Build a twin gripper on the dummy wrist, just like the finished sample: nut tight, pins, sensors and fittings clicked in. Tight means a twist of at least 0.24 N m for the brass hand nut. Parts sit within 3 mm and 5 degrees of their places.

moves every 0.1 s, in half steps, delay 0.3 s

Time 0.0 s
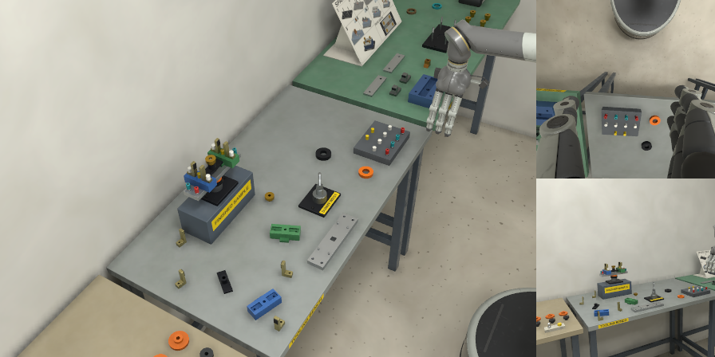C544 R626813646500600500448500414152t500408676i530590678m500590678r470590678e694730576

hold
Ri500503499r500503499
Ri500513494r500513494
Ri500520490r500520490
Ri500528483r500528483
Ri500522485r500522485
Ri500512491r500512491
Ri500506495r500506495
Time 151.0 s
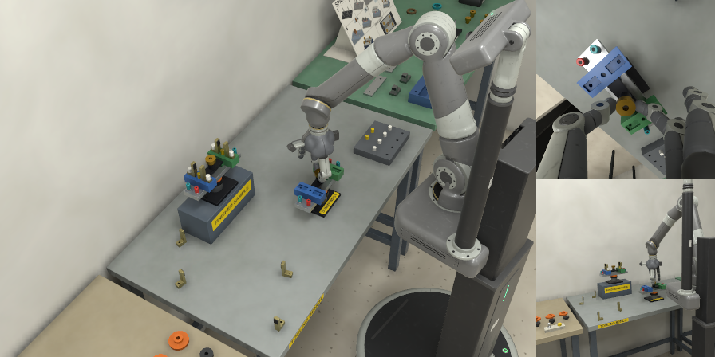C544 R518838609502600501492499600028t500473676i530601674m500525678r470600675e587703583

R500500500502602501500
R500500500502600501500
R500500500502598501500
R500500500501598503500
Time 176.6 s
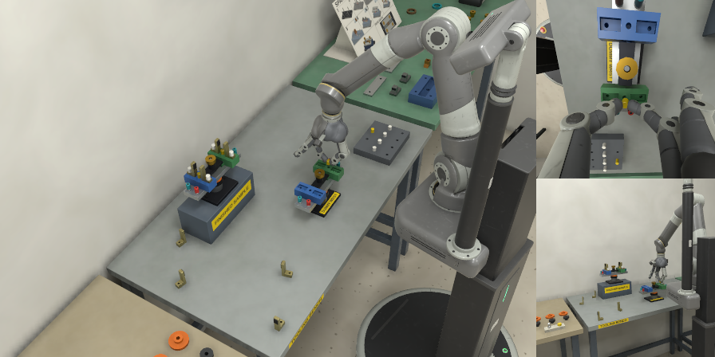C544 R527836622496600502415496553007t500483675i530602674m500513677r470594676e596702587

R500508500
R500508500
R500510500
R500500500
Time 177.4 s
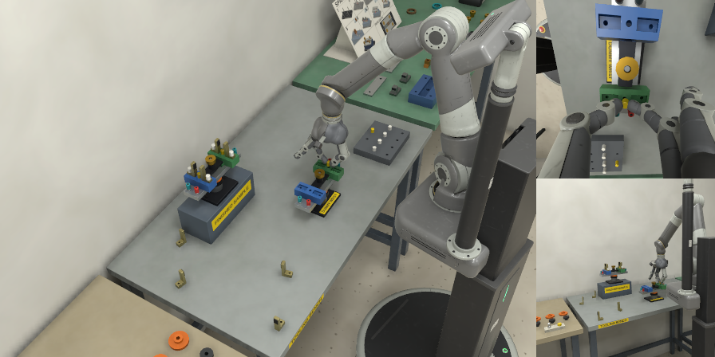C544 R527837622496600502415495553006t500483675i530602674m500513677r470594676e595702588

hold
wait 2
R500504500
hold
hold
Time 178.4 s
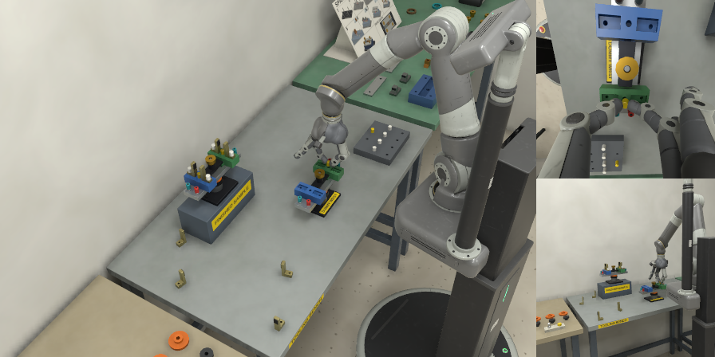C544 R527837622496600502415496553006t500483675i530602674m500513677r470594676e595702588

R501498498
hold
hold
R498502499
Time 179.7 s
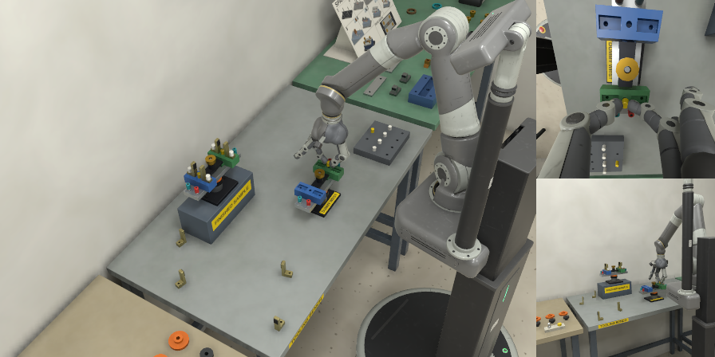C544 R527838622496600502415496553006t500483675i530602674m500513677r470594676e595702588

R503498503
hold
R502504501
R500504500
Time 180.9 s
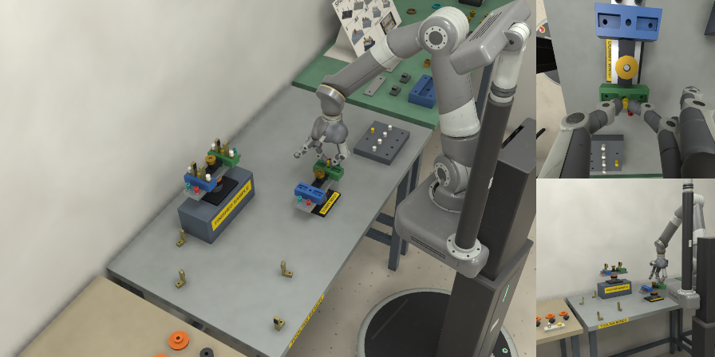C544 R527837622496600502415495553006t500483675i530602674m500513677r470594676e595702588

R497504501
R499504502
R500504500
hold
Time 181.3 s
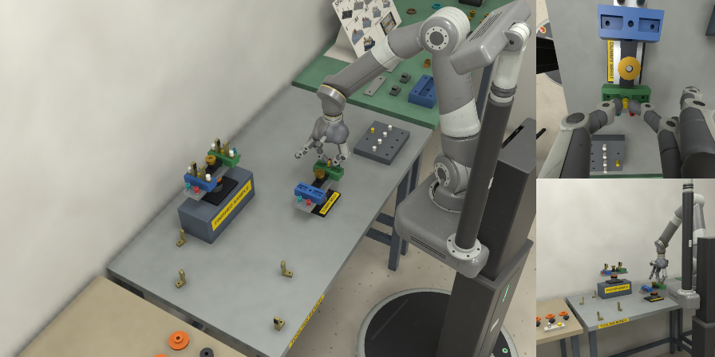C544 R527837622496600502415496553006t500483675i530602674m500513677r470594676e595702587

R501504503
R499504502
hold
R500502500
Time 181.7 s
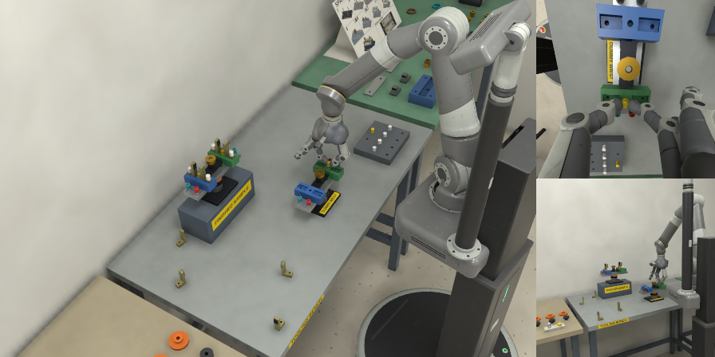C544 R527838622496600502415496553006t500483675i530602674m500513677r470594676e595702588

R500504500
hold
R502504501498500499500
hold
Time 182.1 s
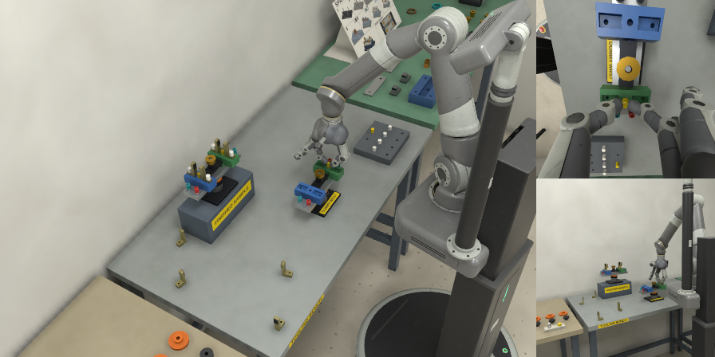C544 R527839622496600502415496553006t500483675i530602674m500513677r470594676e595702588

R500504500
R500504500
hold
hold
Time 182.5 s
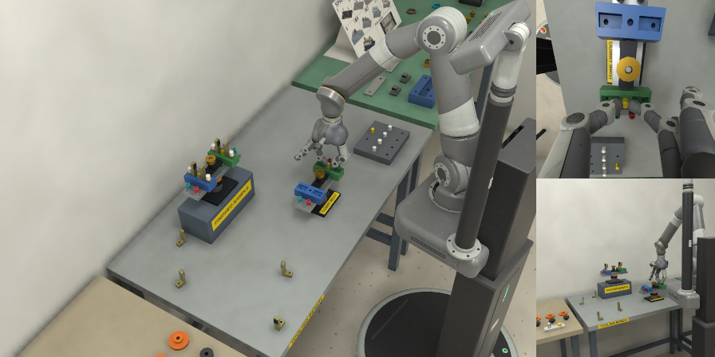C544 R527839622496600501415496553006t500483675i530602674m500513677r470594676e594703589

R500504500
hold
R500504500498500499500
hold
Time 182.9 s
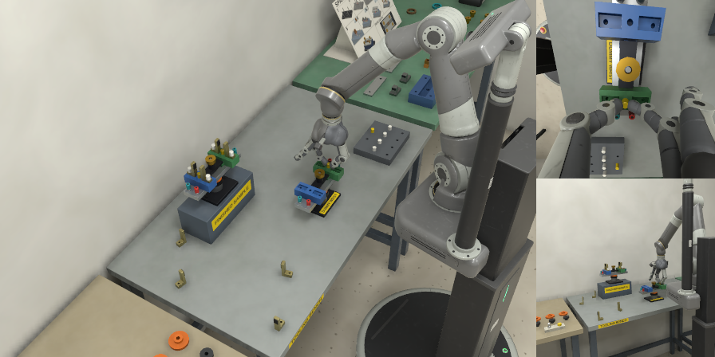C544 R527839622496600501415496553006t500483675i530602674m500513677r470594676e594703589

R500500500500500500500
hold
hold
hold
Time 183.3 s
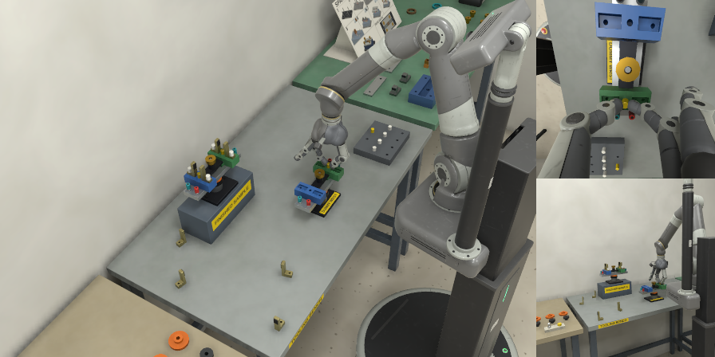C544 R527839622497600501415497553006t500483675i530602674m500513677r470594676e594703589

hold
R500502500t500519491m500473487
R500504500t500521490m500470485
R500508500t500522490
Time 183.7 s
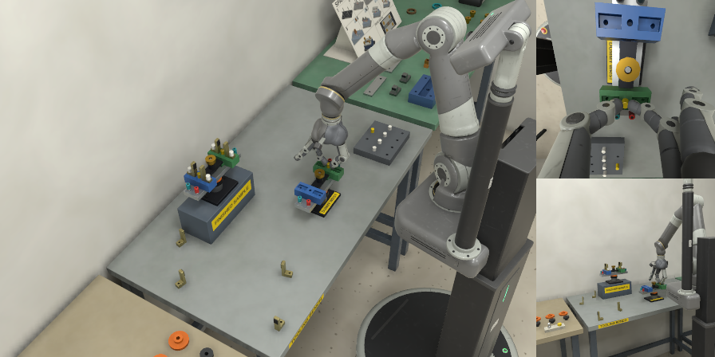C544 R527839622497600501415497553006t500483675i530602674m500513677r470594676e594703589

R500512500m500469484
R500514500
R500516500
R500518500500500500500
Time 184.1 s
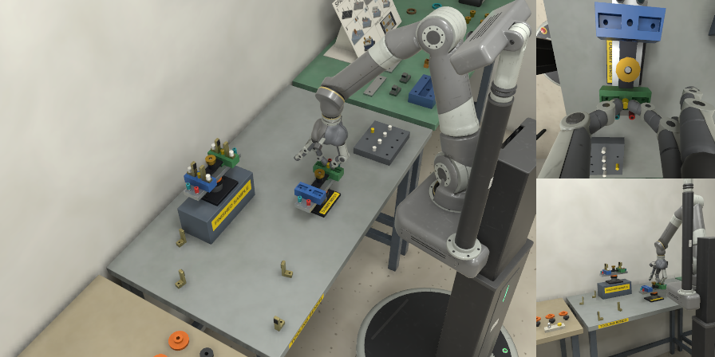C544 R527840622497600501415497553006t500484675i530602674m500513677r470594676e594703590

Rt500520491m500467483
hold
hold
R500508500t500514494i500504497m500476489
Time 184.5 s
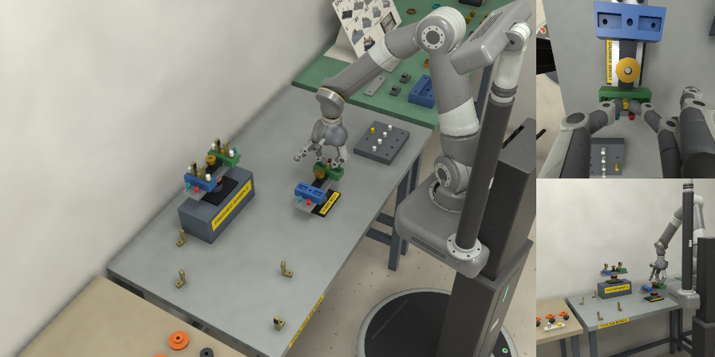C544 R527840622496600501415496553006t500484674i530602674m500513677r470594676e594703590

R500502500t500504499i500501499m500493498
Rt500499500i500501500m500501500
Rt500498500m500502500
Rt500497500m500502500
R500502500t500497500m500502500
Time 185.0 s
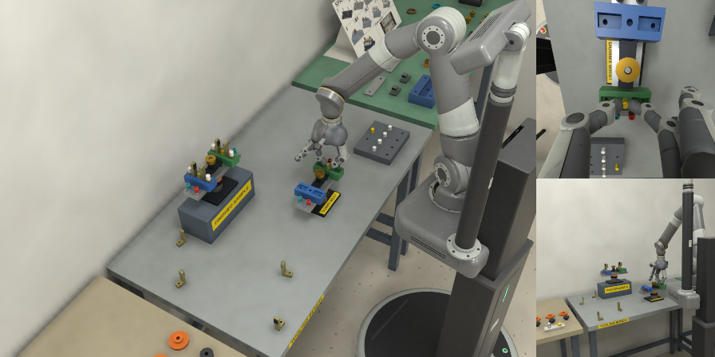C544 R527840622496600501415496553008t500483675i530599676m500515678r470594676e594703589

Rt500496500i500505497m500504500r500506497
Rt500498500i500506497r500507497
R500490500i500513492r500515492
R500476500t500498501i500509494m500502500r500516490
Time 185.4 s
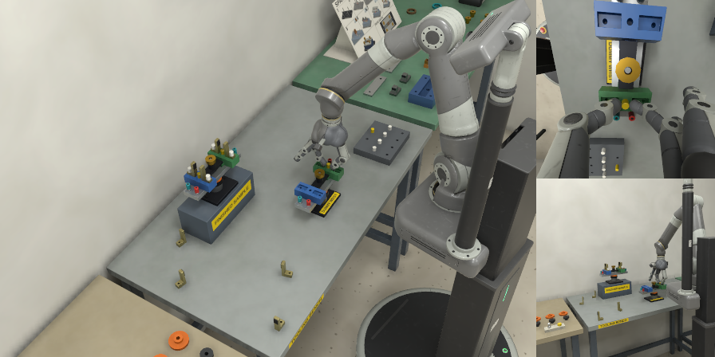C544 R527840622496600501415496553015t500480675i530603674m500518678r470595676e594703590

R507464510500502500500i500513490r500516490
R515460524500504500500i500511492r500513491
R534468552500508500500i500509493m500501500r500510493
R554480581499514497500t500499500i500505495r500507494
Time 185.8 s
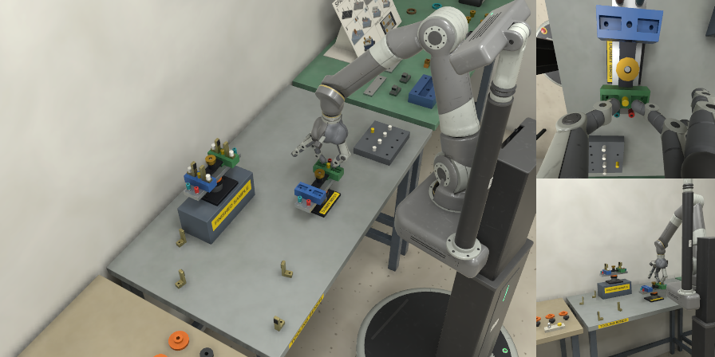C544 R527835623496600501416496554020t500478675i530615665m500521678r470613666e596702587

R566494599499520497500i500503497
R571508606499522497500
R571518606499524497500r500505496
R569522605501526498500r500505496
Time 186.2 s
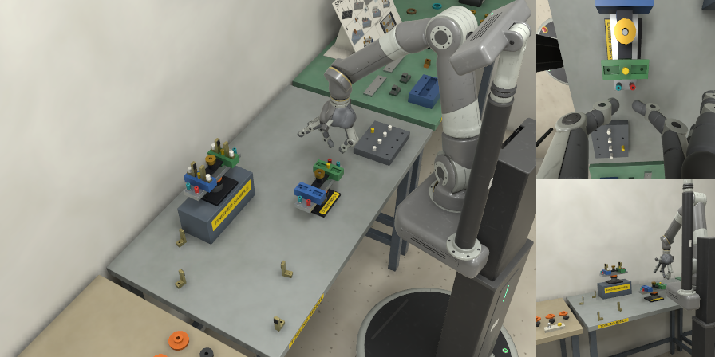C544 R538831639497600501422497562021t500477676i530623658m500521678r470622660e600701587

R569528605501528498500
R569534605501528498500r500502498e514530567
R567540602501526498500
R566544597501522498500
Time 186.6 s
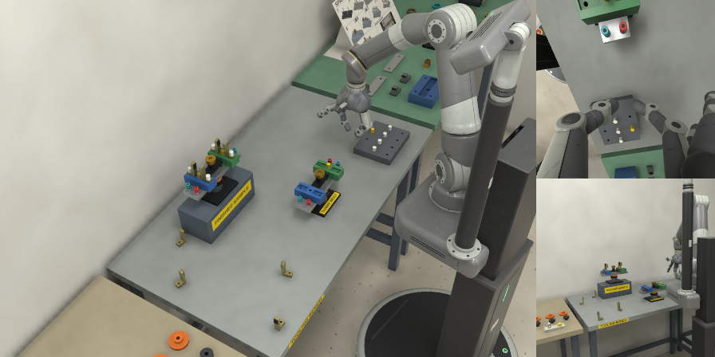C544 R554835662499600500435499576022t500477676i530624657m500521678r470624658e602705599

R555546583501518498500
R543546565503514499500
R527540543502508501500
R514530522502504501500
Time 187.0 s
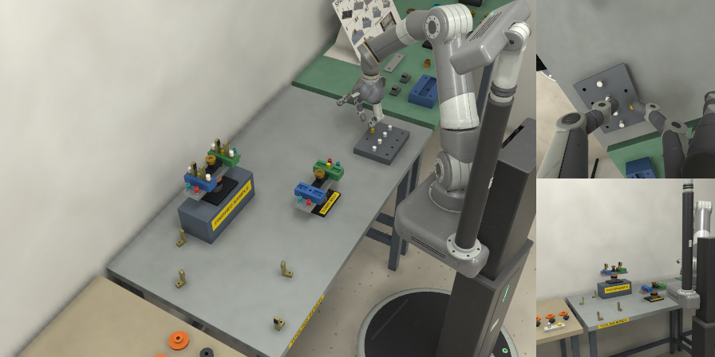C544 R568845683500600499450501586022t500477676i530624657m500521678r470625657e605714615

R506516511
hold
hold
R499500497
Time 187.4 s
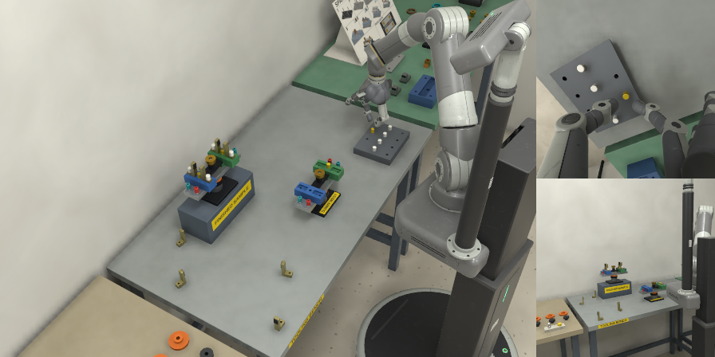C544 R573852690500600500454500589022t500477676i530624657m500521678r470625657e605719621

hold
hold
hold
R500508500
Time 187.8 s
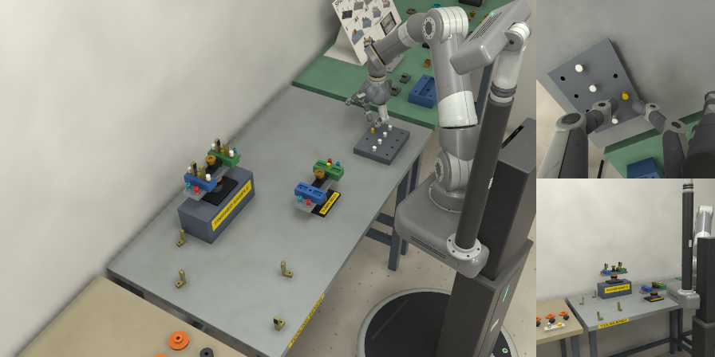C544 R573852689500600500453500588022t500477676i530624657m500521678r470625657e605719621

R498516499
R498526499
R499532497t500504500m500496500
R501528498t500505500m500495500
R500518500
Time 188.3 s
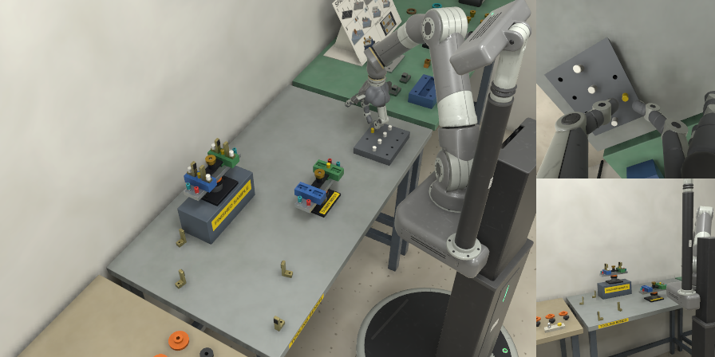C544 R572855689500600500453500588022t500477676i530624657m500521678r470625657e605720623

R500508500t500505500m500495500
R500502500t500505500m500495500
Rm500495500
Rt500503499m500495498r500499501
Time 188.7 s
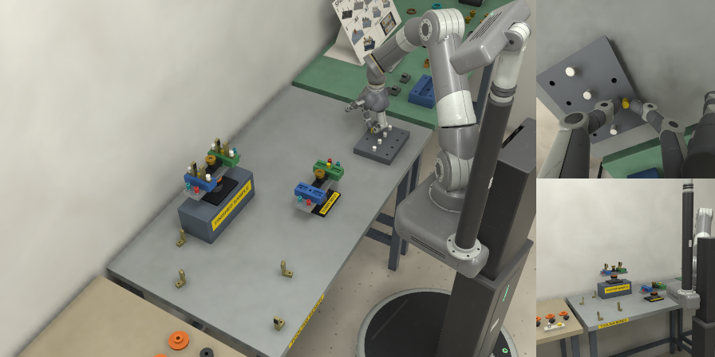C544 R572860689500600500453500588013t500481676i530624657m500517678r470625657e604722625

Rt500508496i500495505m500486493r500495505
Rt500514494i500493506m500478489r500493506
Rt500515493i500493506m500477489r500492506
Rt500516493i500492506r500491507
R500498500i500492506m500477489r500494504
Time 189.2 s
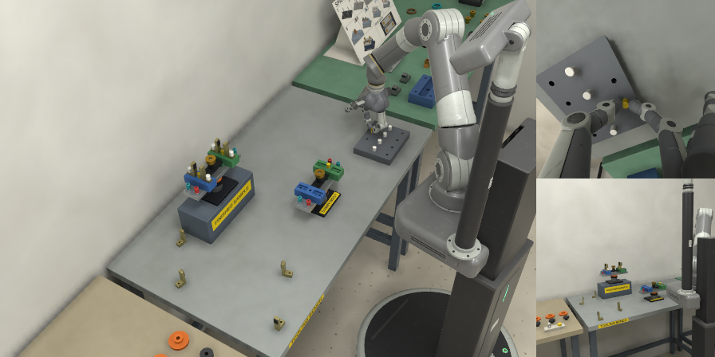C544 R572860689500600500453500588008t500483676i530622659m500514677r470623659e604722625

R500486500t500516493i500492506m500476489r500497502
R497470497i500492505r500499500
R487452479500498500500i500492505r500502499
R473438457500494500500
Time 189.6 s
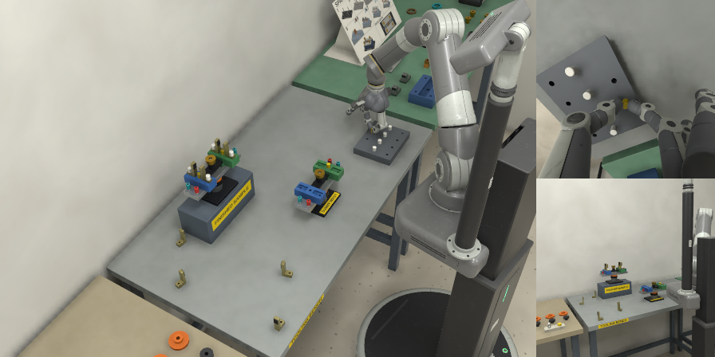C544 R572859689500600500453500588007t500484675i530614666m500513677r470609669e604722625

R456432432500490500500i500494503
R442432413500488500500
R435438404500486500500t500517493i500496502r500501499
R433446398500484500500i500495502
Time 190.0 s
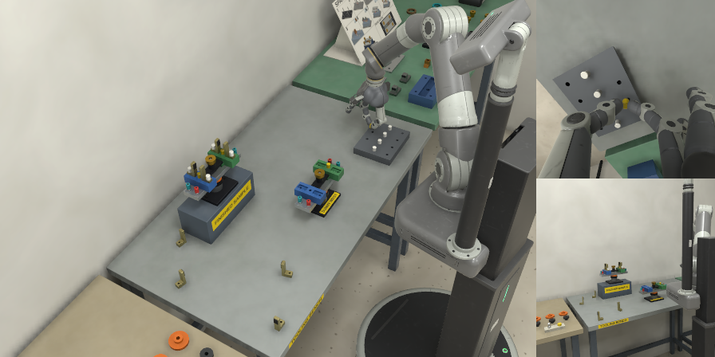C544 R568848683499600501451499587006t500484675i530604672m500513677r470606672e604713613

R432454396500482500500
R431460395498480499500
R430466392498480499500i500497501
R428470391499480502500
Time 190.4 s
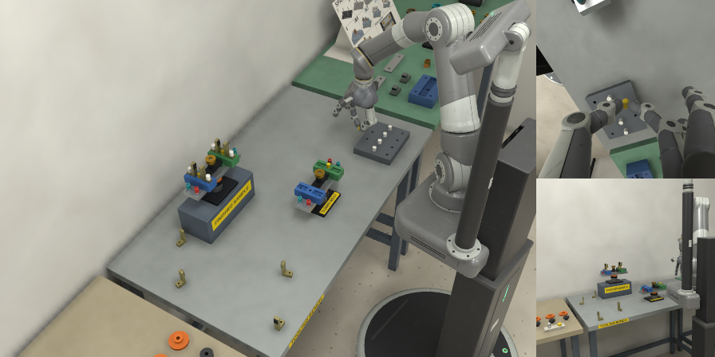C544 R554835661499600502441498581006t500484675i530598675m500513677r470604673e601704595

R430476392499480502500
R428482391499480502500
R426488391499482502500
R429496390499484502500e488498488
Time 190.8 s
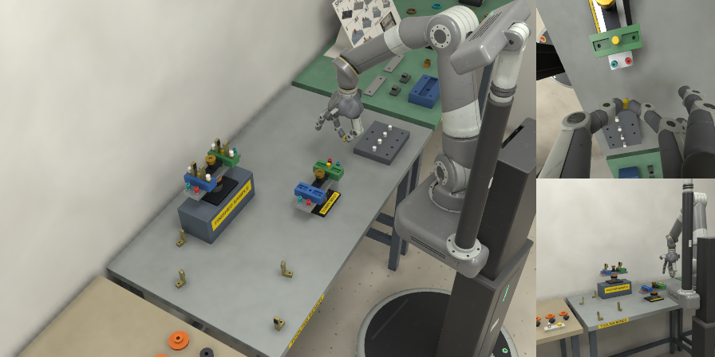C544 R538827637498600503429497571006t500484675i530594676m500513677r470603674e600700582

R430508392499484502500e479504502
R433520400499486502500
R444532418499488502500
R461540439499492502500
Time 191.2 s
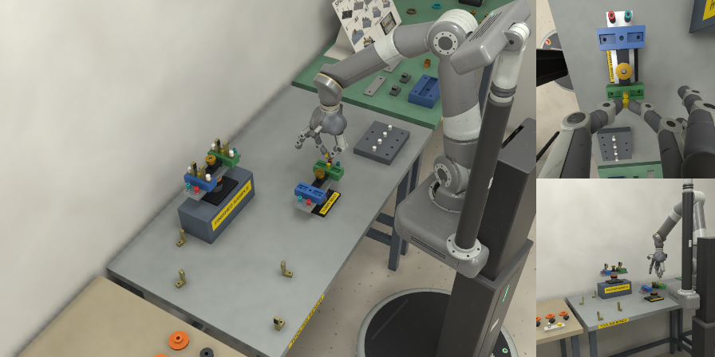C544 R522825613497600503420496560006t500484675i530594676m500513677r470603674e597699578

R478538466497496501500
R489528484497498501500
R495514496499498502500
hold
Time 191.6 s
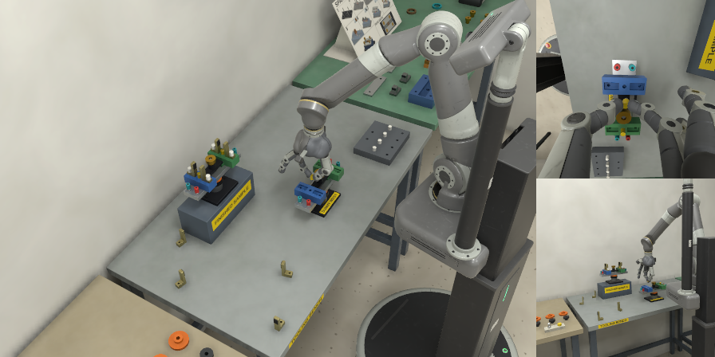C544 R511833597497600503416496554006t500484675i530594676m500513677r470603674e588702582

hold
R502500501
hold
hold
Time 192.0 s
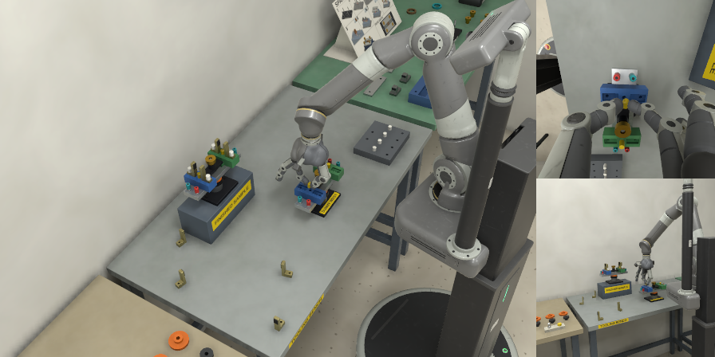C544 R510835596496600502415496553006t500484675i530594676m500513677r470603674e587703583

hold
R499500502497500497500
R499502502493500490500
R499504502494500489500
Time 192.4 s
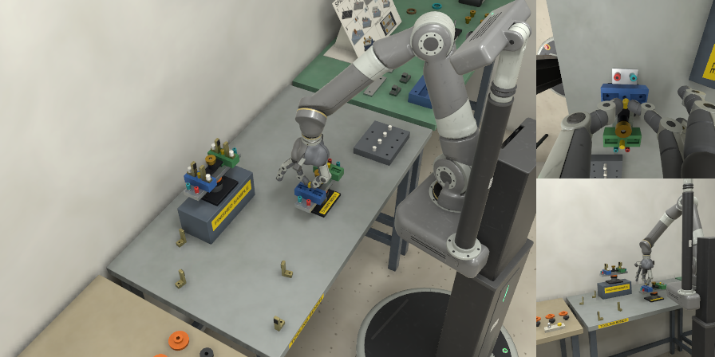C544 R510836596496600502415496553006t500484675i530594676m500513677r470603674e587703583

R499506502
R501508498
R501508498
R500508500
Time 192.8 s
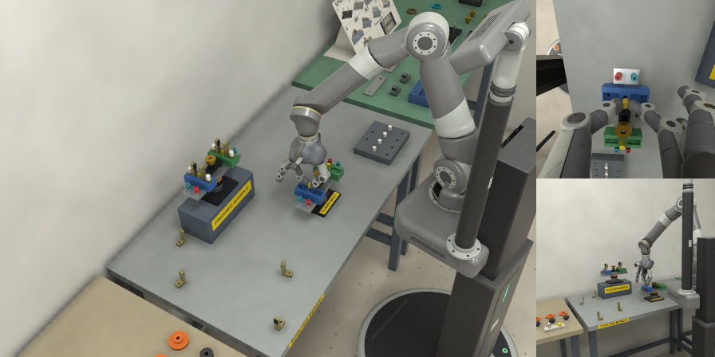C544 R510836596502600499415503553006t500484675i530594676m500513677r470603674e584705587

R500508500
R499508502
hold
hold
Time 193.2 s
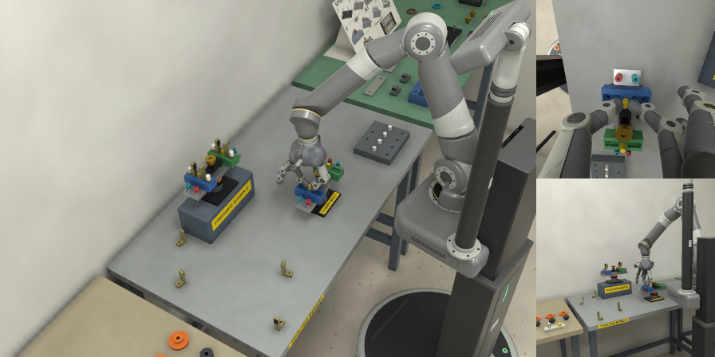C544 R510838596502600499415503553006t500484675i530594676m500513677r470603674e583705587

hold
R500502500t500521490m500471485
R500506500t500522489m500469484
R502508501
R502510501
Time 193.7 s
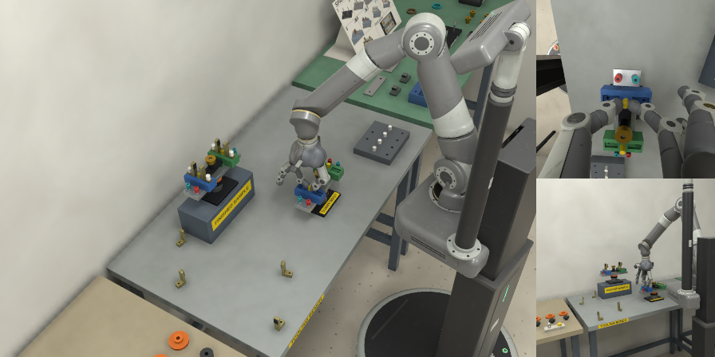C544 R510839596502600499415503553006t500484675i530594676m500513677r470603674e583705588

R500514500
R502518501
R501518503
Rm500467483
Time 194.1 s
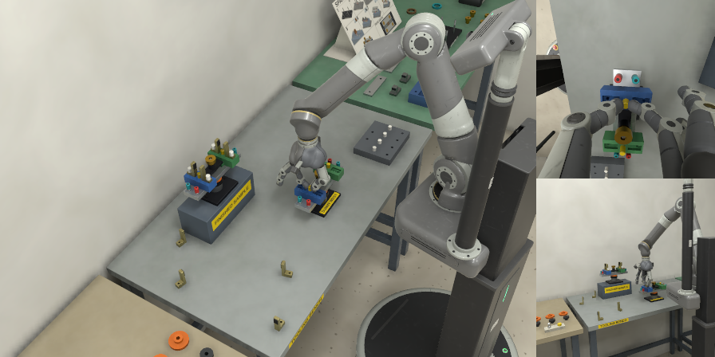C544 R510839596502600499415502553006t500485675i530594676m500513677r470603674e583706588

R501516503
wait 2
R502508501t500511496m500483493r500503498
R502502501t500500501m500499500r500501500
R502502501t500498500m500501500
